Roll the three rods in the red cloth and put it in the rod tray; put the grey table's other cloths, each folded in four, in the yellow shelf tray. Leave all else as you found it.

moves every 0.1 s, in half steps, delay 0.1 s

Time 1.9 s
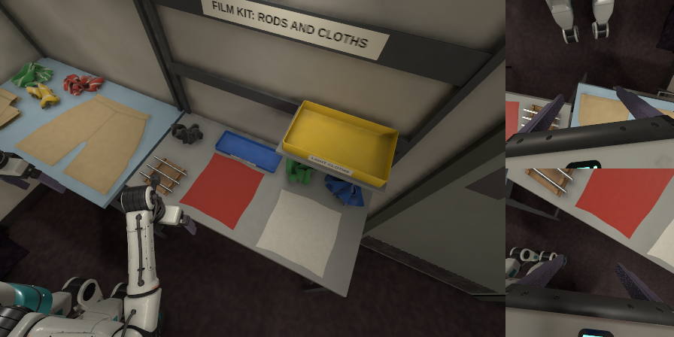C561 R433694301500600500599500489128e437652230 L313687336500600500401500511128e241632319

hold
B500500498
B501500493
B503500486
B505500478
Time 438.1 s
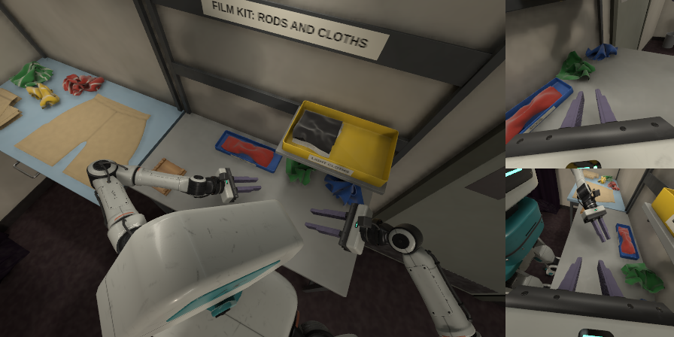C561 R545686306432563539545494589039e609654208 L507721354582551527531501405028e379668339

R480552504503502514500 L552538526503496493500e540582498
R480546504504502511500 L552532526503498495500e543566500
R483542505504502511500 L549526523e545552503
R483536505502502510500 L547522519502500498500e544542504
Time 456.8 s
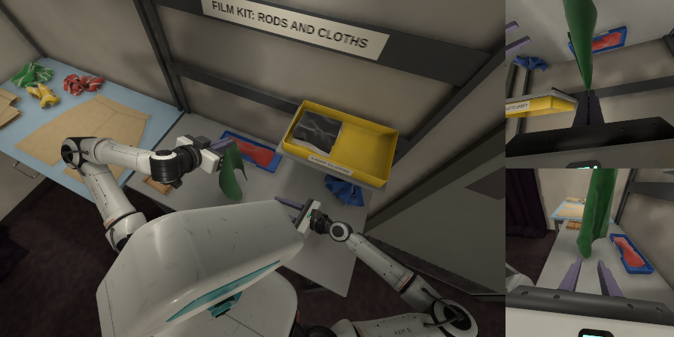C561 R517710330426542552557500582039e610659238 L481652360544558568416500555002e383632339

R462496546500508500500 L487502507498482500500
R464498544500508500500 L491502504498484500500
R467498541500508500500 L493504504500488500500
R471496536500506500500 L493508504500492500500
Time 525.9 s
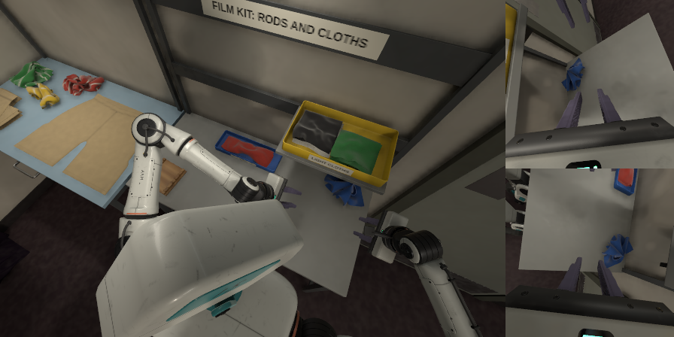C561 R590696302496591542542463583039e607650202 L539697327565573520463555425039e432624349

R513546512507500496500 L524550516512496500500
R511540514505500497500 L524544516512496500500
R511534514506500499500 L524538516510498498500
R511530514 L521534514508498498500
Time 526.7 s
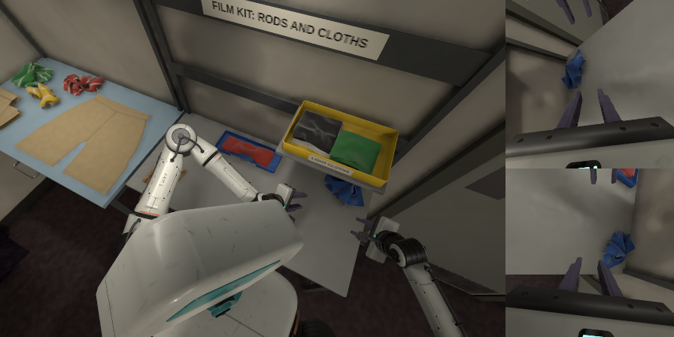C561 R595712307497587549541456580039e607654199 L549714333565568533466565432039e448636350

R504512507502500498500 L510514508504500501500
R503510505502500498500 L507510507
R503506504 L505506503502498500500
hold
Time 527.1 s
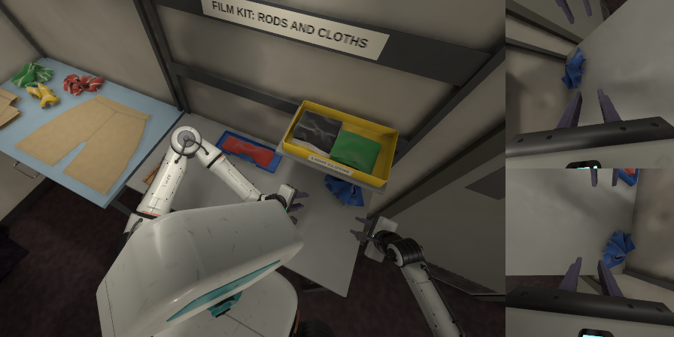C561 R596714308498587550540455580039e607654200 L551716335565568535466566433039e451638350

R500500500
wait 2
R504502501
R509502502498498502500
R511504502496496503500
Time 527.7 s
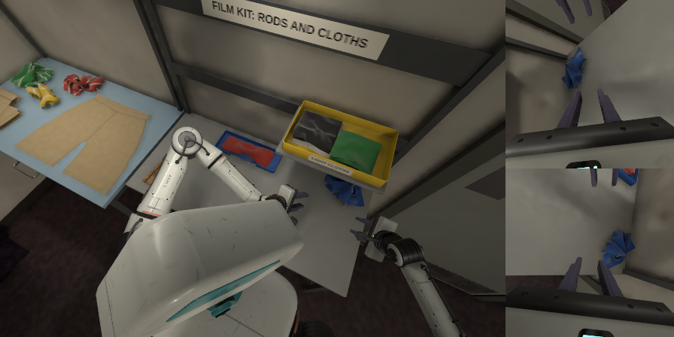C561 R596714308498587550540455580039e607654200 L551717335565567535467567433039e451639350

R513506504496494501500
R517508505496494501500
R522508508495494503497
R526512509493492504497
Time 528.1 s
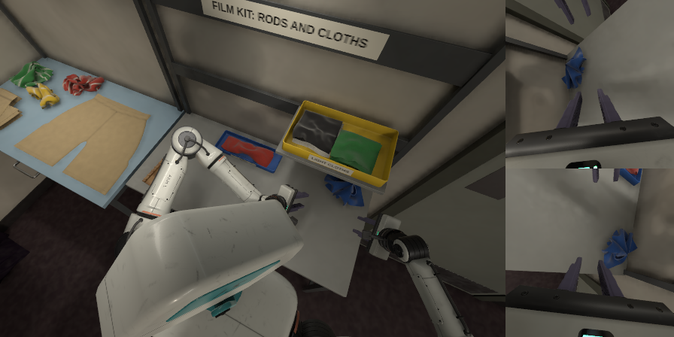C561 R599716309495588548537457582039e608653202 L551717335565567535467567433039e451639350

R531514512492490502500
R534516516490488502500e508484541
R533518522489488504500e508476551
R529518531488488502500 Le502494498
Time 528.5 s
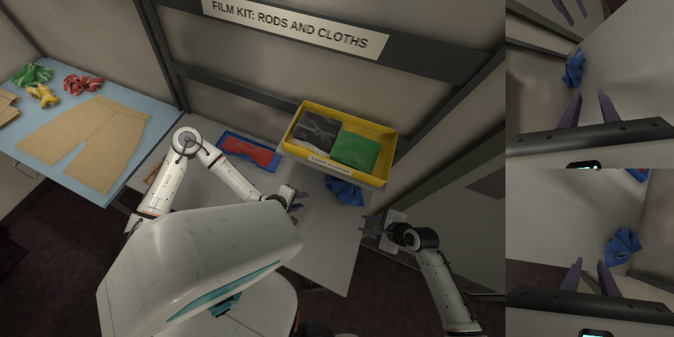C561 R606719312489591541532464588036e609651209 L551717335565567536467567433039e451639350

R525520536488486500500
R523522542488486500500
R522524549490486500497
R523524553489486498500
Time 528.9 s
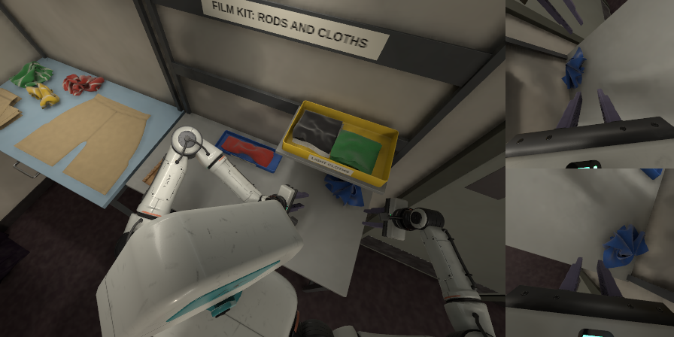C561 R612723320483594531523473594036e611647226 L551717335565567536467567433039e452638349

R523524553487486498500
R520524549487488498500
R517528544489490498500
R514530538491490496500
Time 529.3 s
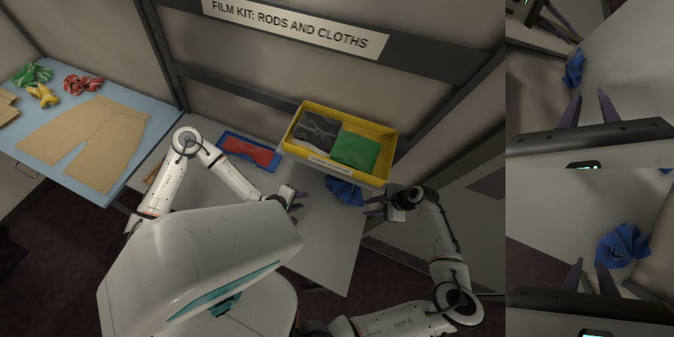C561 R616728331480596520512482598033e608649247 L551717335565567536467567433039e452638349

R511530535491492496500
R507530527491494496500
R504530520493496495500
R504526509
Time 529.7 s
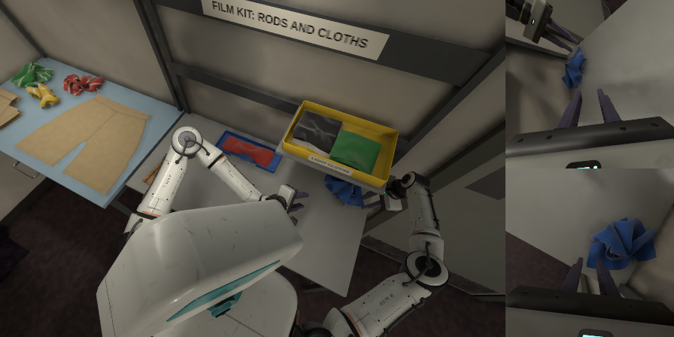C561 R618735338481598511506490599033e601654263 L551717335565567536467567433039e452638349

R505522505
R505518503
R500516502500500498500
R500512500
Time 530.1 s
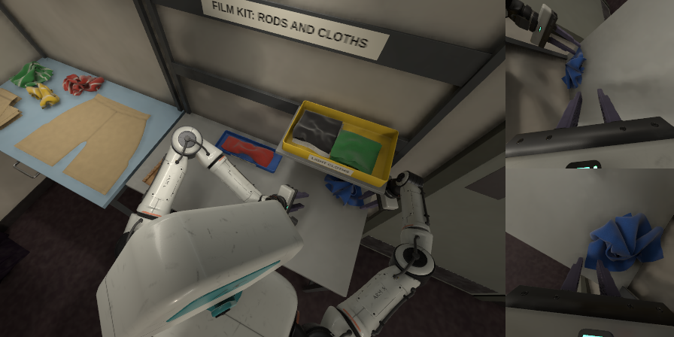C561 R619740340482598510505491599033e599658267 L551717335565567535467567433039e452638349

R500510500
Re498496500
hold
hold
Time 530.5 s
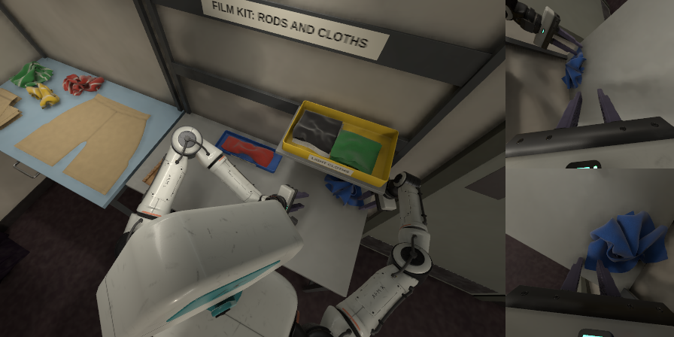C561 R619742340483598509505491600033e598658268 L551717335565567535467567433039e452638349

hold
R500502500
hold
R498504500
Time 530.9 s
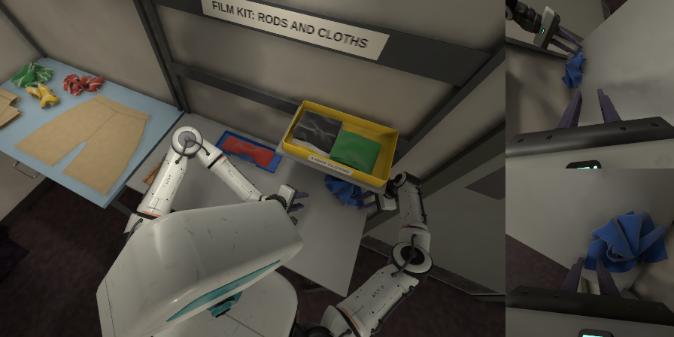C561 R619742340483598509505491600033e598658268 L551717335565567535467567433039e451638349

hold
R500504500
R500504500
R500506500
R498508500
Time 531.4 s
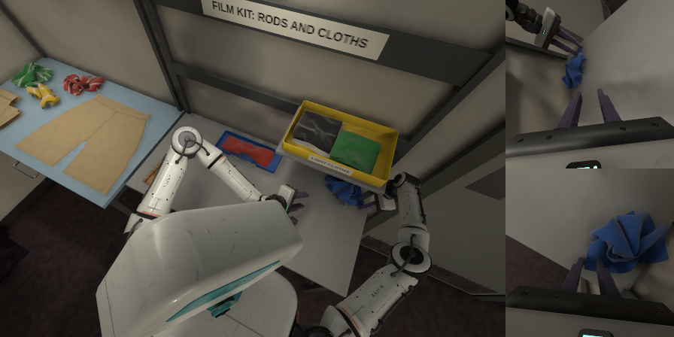C561 R619743340483598509505491600033e598658268 L551717335565567535467567433039e452638349

R498508500500500500496
R498508502
R498508502500500502491
R499508504502500502500
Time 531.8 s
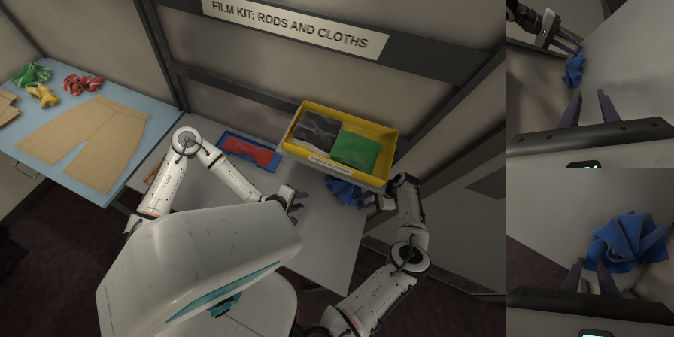C561 R619743340483598509505492600034e598659268 L551716335565567535467567433039e452638349

R499506506504500501487
R501506514
R500506512506500499494
R500506512
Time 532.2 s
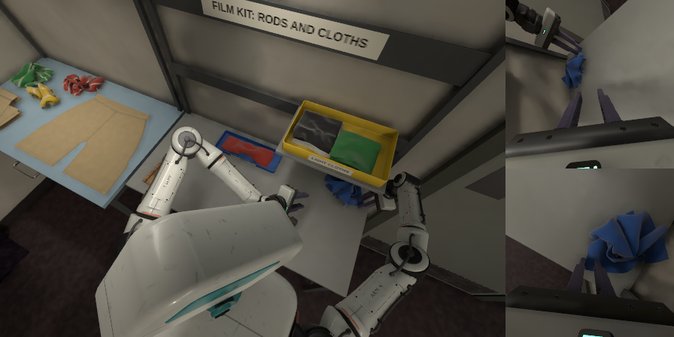C561 R619743340483598510505491599017e598659269 L551717335565567535467567433039e452638349

R500506510506500501494
R498506511
R498504509504500501494
R498506511506498501494
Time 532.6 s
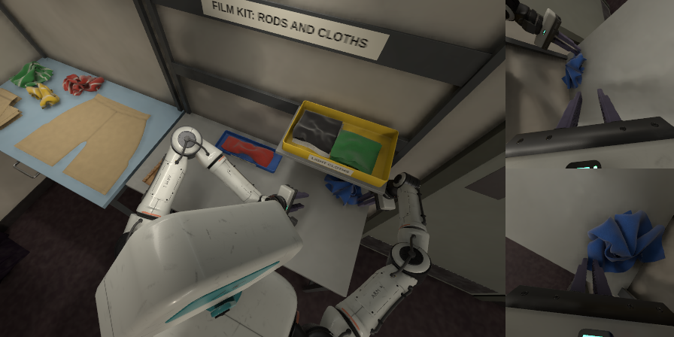C561 R619743342483598512505489599004e598659268 L551716335565567535467567433039e452638349

R500504508504500499495
R500504510504500499500
hold
hold
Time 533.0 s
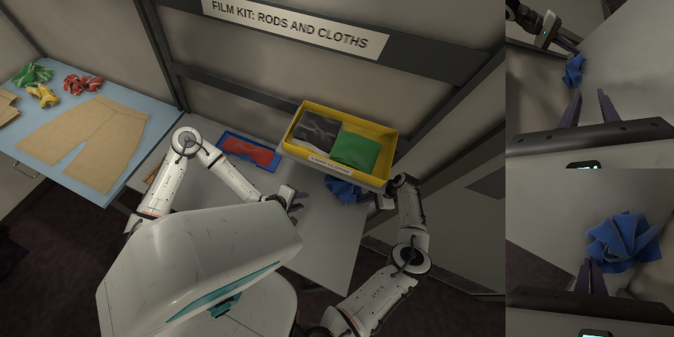C561 R619743343483598514505486599002e598659268 L551716335565567535467567433039e452638349

R500506502
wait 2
R500500500
R500498500500502502500
R499492496502504502500
